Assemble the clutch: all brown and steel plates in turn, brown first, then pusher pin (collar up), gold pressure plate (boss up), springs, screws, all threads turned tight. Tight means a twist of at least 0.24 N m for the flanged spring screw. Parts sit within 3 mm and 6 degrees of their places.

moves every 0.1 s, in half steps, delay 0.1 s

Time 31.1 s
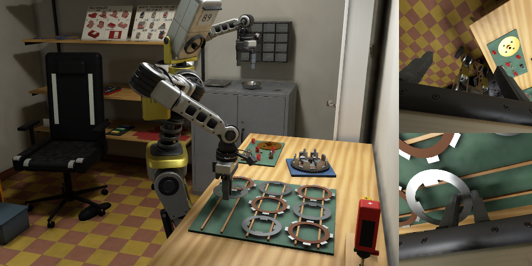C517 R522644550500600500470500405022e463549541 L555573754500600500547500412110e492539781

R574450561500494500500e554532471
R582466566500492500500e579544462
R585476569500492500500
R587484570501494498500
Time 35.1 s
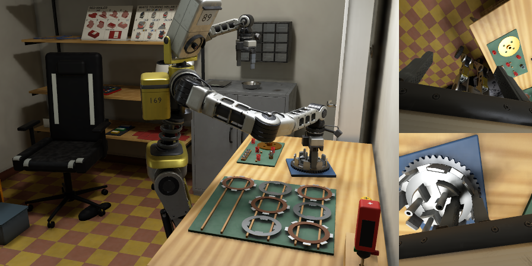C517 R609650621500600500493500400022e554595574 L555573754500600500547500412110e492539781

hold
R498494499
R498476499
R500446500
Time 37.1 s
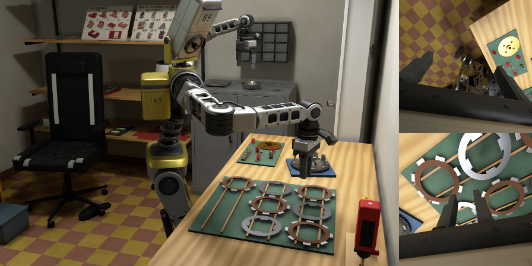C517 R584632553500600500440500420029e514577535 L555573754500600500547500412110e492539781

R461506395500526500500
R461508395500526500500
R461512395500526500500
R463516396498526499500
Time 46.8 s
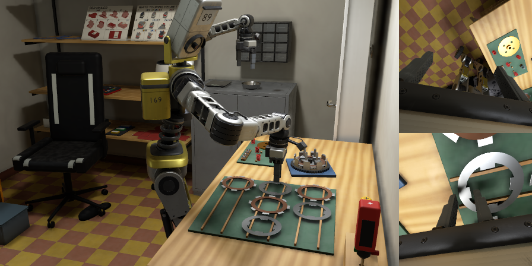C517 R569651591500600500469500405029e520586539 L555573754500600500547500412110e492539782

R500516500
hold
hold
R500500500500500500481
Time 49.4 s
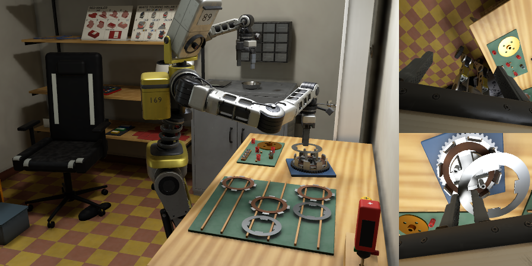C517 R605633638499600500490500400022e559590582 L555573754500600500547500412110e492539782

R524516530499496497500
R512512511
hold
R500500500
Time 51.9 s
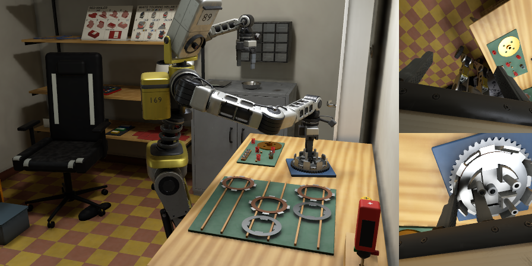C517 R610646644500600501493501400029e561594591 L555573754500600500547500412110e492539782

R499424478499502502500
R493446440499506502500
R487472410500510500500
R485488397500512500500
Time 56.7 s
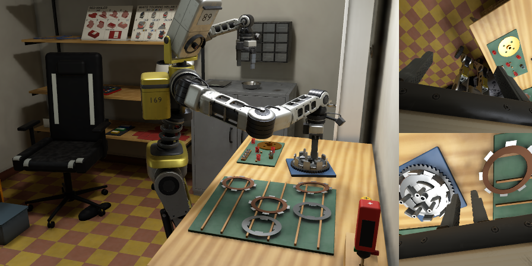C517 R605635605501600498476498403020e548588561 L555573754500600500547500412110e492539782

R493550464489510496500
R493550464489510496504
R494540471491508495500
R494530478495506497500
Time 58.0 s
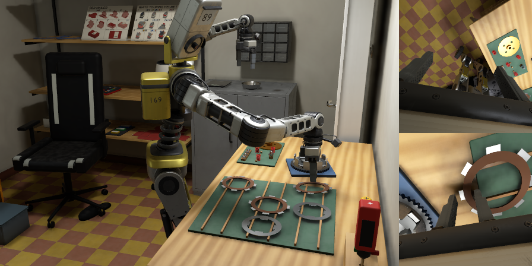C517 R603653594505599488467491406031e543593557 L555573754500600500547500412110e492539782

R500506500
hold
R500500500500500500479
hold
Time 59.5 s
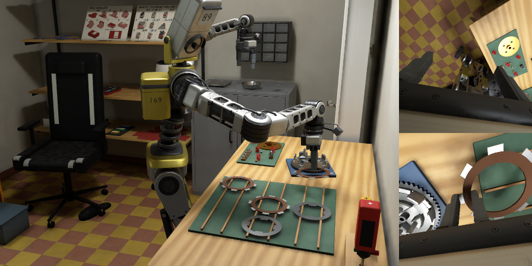C517 R604640598505599490469492405021e545590558 L555573754500600500547500412110e492539782

R513466590505486503500
R513484597505486503500
R514494600505486503500
R514500600505486503500
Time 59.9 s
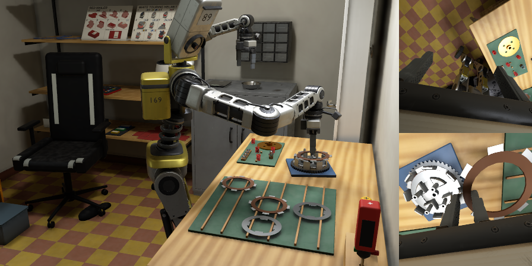C517 R606632616503600494478495403021e554588569 L555573754500600500547500412110e492539782

R513502597505486503500
R512506592505486503500
R512508583505486503500
R509514561504490500500
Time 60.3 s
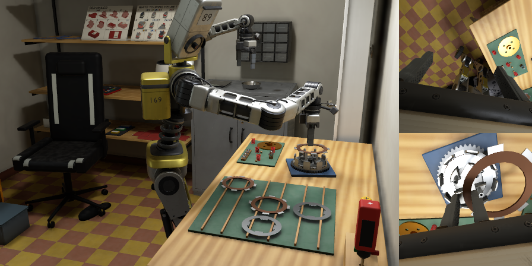C517 R609633637501600498488498401021e561588585 L555573754500600500547500412110e492539782

R506516538
R503512515502498501500
hold
hold
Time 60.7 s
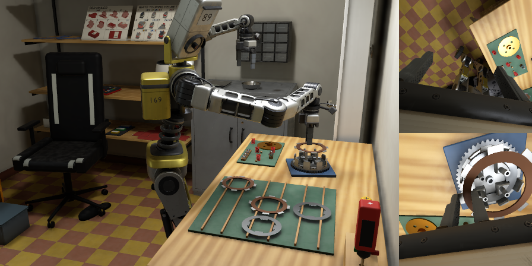C517 R610635646500600500493500400021e563588593 L555573754500600500547500412110e492539782

hold
R498514499
R498528499
R500538500
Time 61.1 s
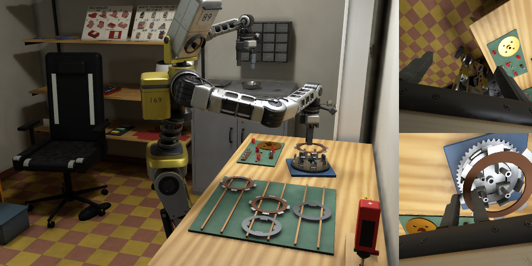C517 R610636646500600500493500400021e562589593 L555573754500600500547500412110e492539782

R501540498
R500538500
R500532500
R500526500
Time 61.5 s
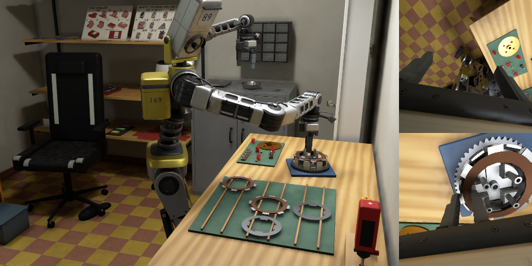C517 R610645646500600500493500400021e562592593 L555573754500600500547500412110e492539782

R500520500
hold
R500502500
hold
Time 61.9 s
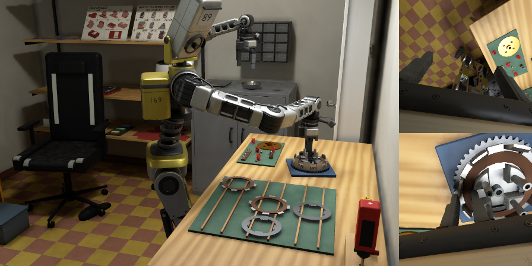C517 R610649646500600500493500400021e561594594 L555573754500600500547500412110e492539782

hold
R500500500500502500510
R500500500500502500508
R500500500500500500500
hold
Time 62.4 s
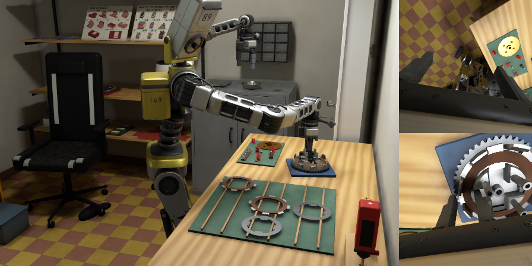C517 R610649646500600500492500400029e561594594 L555573754500600500547500412110e492539782

R500492500
R500476500
R500450500
R500424500
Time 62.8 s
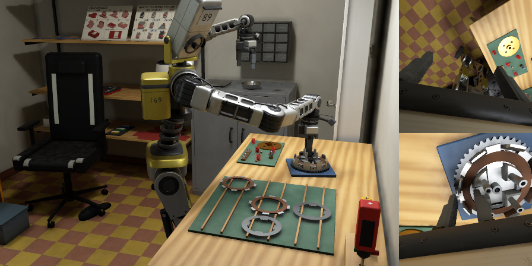C517 R610645646500600500493500400029e561593593 L555573754500600500547500412110e492539782

R495424476500502500500e501476478
R486450436500504500500
R481478404500506500500
R478492393500508500500
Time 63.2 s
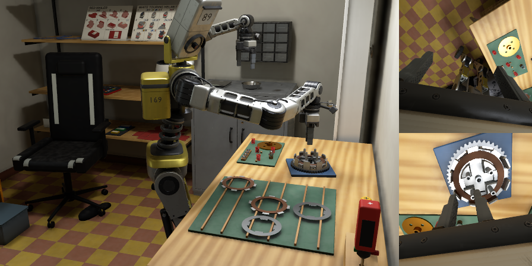C517 R608632638501600500491500400029e561588587 L555573754500600500547500412110e492539782

R477496395499508502500
R479500396499508502500
R479500396500508500500
R477500395500508500500
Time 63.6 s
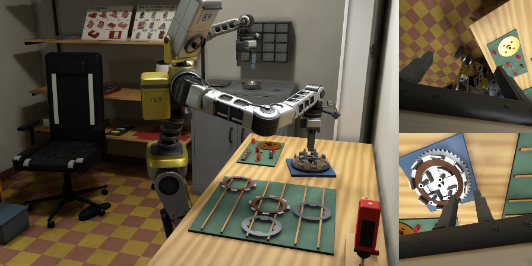C517 R604632615500600500485500401029e553588568 L555573754500600500547500412110e492539782

R479500396500508500500
R479502396499508502500
R477502395499506502500
R480502394500506500500
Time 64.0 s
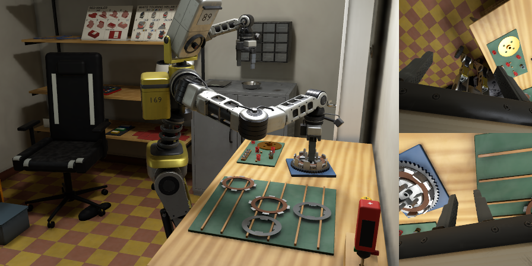C517 R599632593500600500479500402029e542586554 L555573754500600500547500412110e492539782

R479506396500508500500
R479510396500508500500
R479518396500508500500
R478524398500508500500
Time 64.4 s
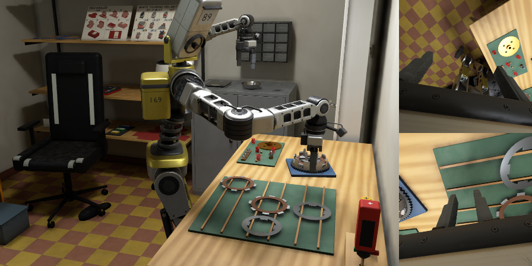C517 R595633570500600500474500403029e530583543 L555573754500600500547500412110e492539782

R480536406499508502500
R484550419500506500500
R489554443498504499500
R493548468
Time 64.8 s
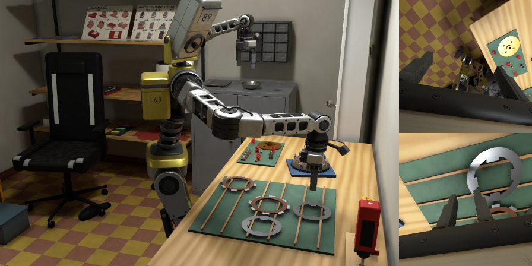C517 R591642551500600500469500405029e521582538 L555573754500600500547500412110e492539782

R498532487
R499516497
hold
hold
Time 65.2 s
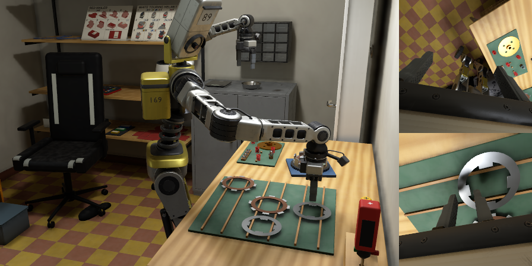C517 R590648549500600500469500405029e520583538 L555573754500600500547500412110e492539782

hold
R502512501
R503524502502500501500
R502528501
R502524501
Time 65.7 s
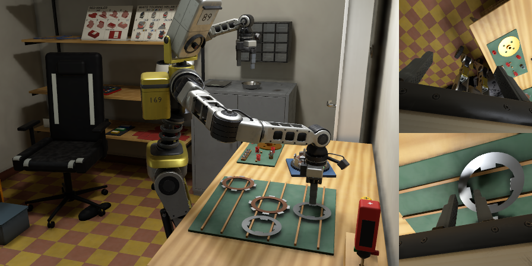C517 R591651549500600500469500405029e520584539 L555573754500600500547500412110e492539782

R500516500
hold
hold
R500498500500500500481
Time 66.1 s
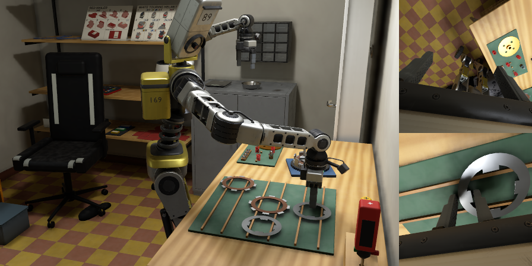C517 R591654549500600500469500405029e521585539 L555573754500600500547500412110e492539782

hold
hold
R500500500
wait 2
R500482500
R500462504
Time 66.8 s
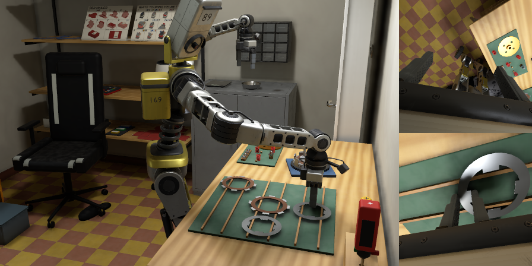C517 R591654549500600500469500405022e521585539 L555573754500600500547500412110e492539782

R504440521
R508428539500496500500
R514434564500494500500
R519448584500494500500
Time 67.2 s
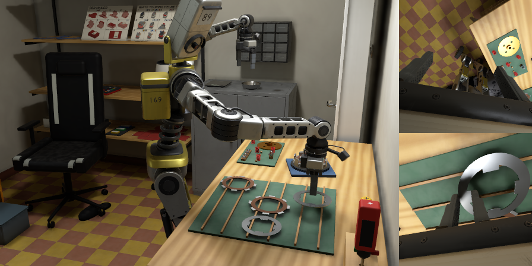C517 R591642553500600500470500405022e521582539 L555573754500600500547500412110e492539782

R521464597499492502500
R520474601499492502500
R521482604500492500500
R521488604500492500500
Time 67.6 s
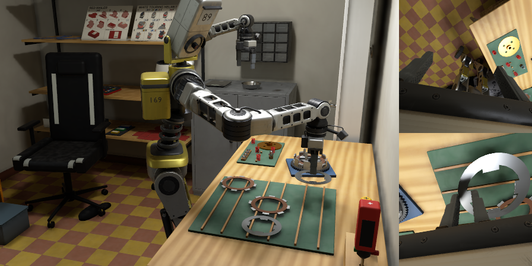C517 R595634573500600500475500403022e530584544 L555573754500600500547500412110e492539782

R521494604500492500500
R521498604500492500500
R521500604500492500500
R523500605501492498500
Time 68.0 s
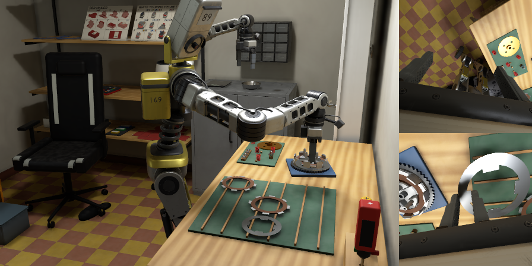C517 R600632595500600499481499402022e542588554 L555573754500600500547500412110e492539782

R523500605501492498500
R522502602500492500500
R522502602500492500500
R521504604500494500500
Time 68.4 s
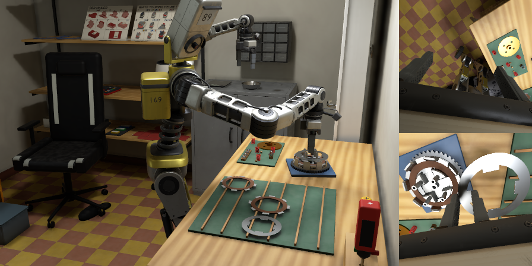C517 R605632617500600500487500401022e553589569 L555573754500600500547500412110e492539782

R519506600501494498500
R517508591501492498500
R515512566
R509512544500496500500
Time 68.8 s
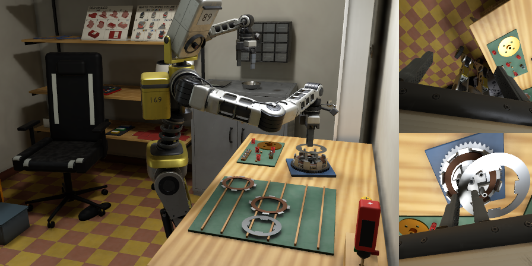C517 R609634638500600500492500400022e561589586 L555573754500600500547500412110e492539782

R504510521
hold
hold
hold
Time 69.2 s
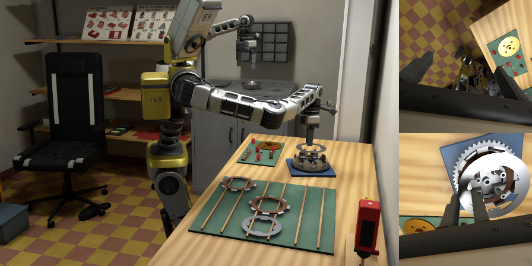C517 R610636644500600500493500400022e562590592 L555573754500600500547500412110e492539782

R500512500
R500524500
R500536500
R500540500
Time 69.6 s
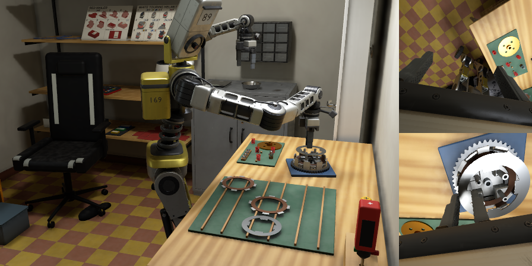C517 R610639644500600500493500400022e562591592 L555573754500600500547500412110e492539782

R498536499
R498530499
R501522498
R502518501
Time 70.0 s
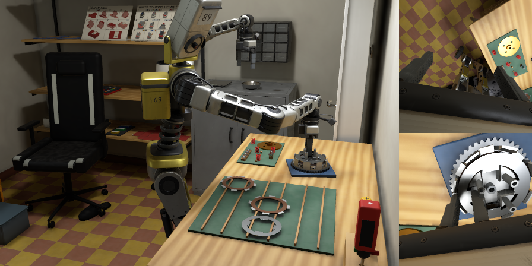C517 R610646644500600500493500400022e561594592 L555573754500600500547500412110e492539782

R500510500
hold
hold
R500502500500500500510
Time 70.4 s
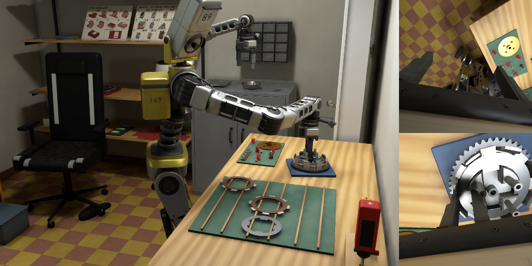C517 R610648644500600500493500400022e561595592 L555573754500600500547500412110e492539782

R500502500500500500507
hold
hold
R500492500
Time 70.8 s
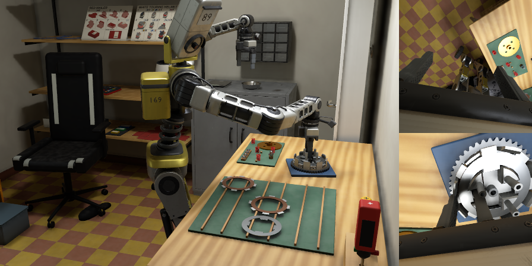C517 R610648644500600500493500400029e561595592 L555573754500600500547500412110e492539782

R500476500
R500452500
R499428497
R487428479500502500500
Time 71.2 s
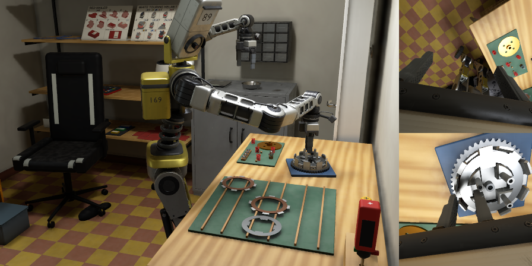C517 R610641644500600500493500400029e561593591 L555573754500600500547500412110e492539782

R467452444499506502500
R450480418501508503500
R446492409502508501500
R443496410500508500500
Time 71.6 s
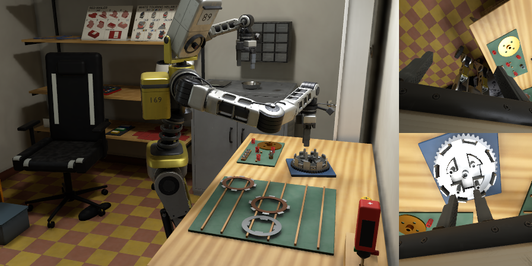C517 R602632632500600500489500401029e559589580 L555573754500600500547500412110e492539782

R443498410499508502500
R443500410499508502500
R445500411500508500500
R445500411500508500500
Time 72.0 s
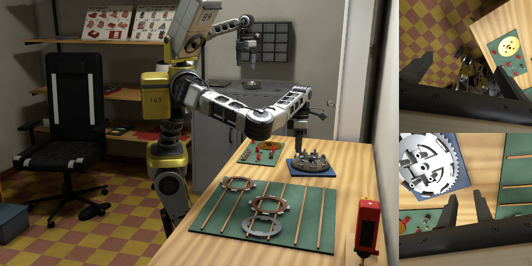C517 R591631612501600500483500401029e547589560 L555573754500600500547500412110e492539782

R445500411499508502500
R445502411499508502500
R445504411500506500500
R445506411500506500500
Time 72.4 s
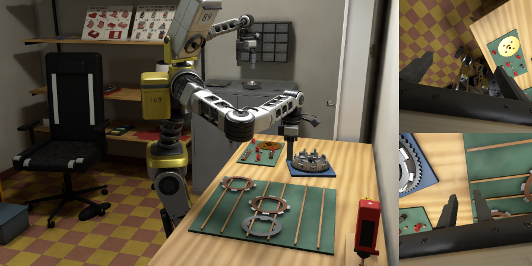C517 R579632593501600500478500403029e530585544 L555573754500600500547500412110e492539782

R445510411501508503500
R447516412499508502500
R448524413500508500500
R452536419500508500503
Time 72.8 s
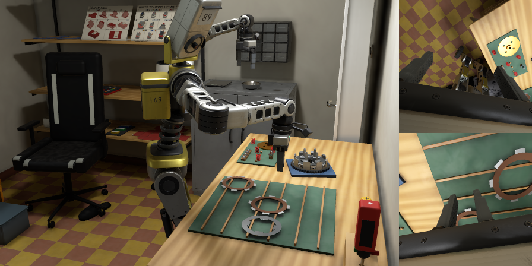C517 R567634574500600500473500404029e510576534 L555573754500600500547500412110e492539782

R458550432500506500500
R470554451500504500500
R485548473
R494532490
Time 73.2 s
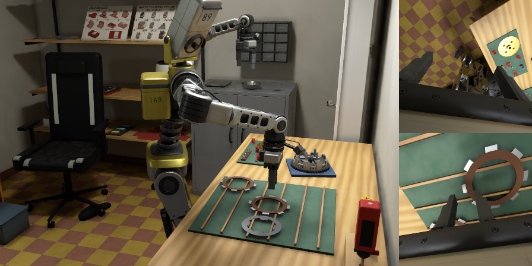C517 R559644562500600500469501405032e498567532 L555573754500600500547500412110e492539782

hold
hold
hold
R501514503
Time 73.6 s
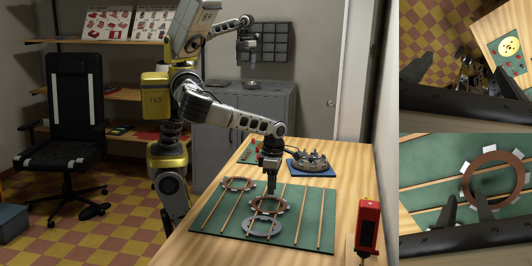C517 R559647561500600500469500405032e498567532 L555573754500600500547500412110e492539782

R502526504
R501530503499500502500
R502524501
R500516500
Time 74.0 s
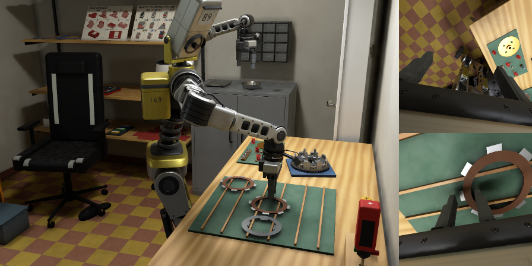C517 R559652561500600500469500405032e500569532 L555573754500600500547500412110e492539782

R500506500
hold
R500500500500500500478
hold
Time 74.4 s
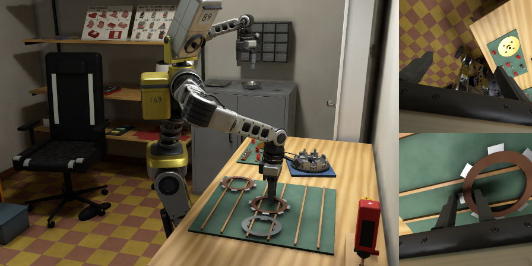C517 R559654561499600500469500405032e500570532 L555573754500600500547500412110e492539782

hold
hold
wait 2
R500482500
R502462504
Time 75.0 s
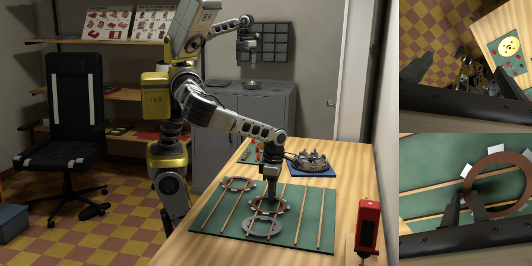C517 R559653561499600500469500405021e500570532 L555573754500600500547500412110e492539782

R512440519500498500500
R523428536
R535434559500496500500
R545448574500494500500
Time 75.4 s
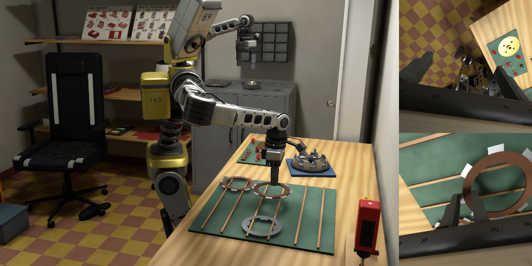C517 R562642565500600500470500405021e501569532 L555573754500600500547500412110e492539782

R551464584500492500500
R555474589500492500500
R556484592500492500500e598544542
R555490594500492500500e594538549
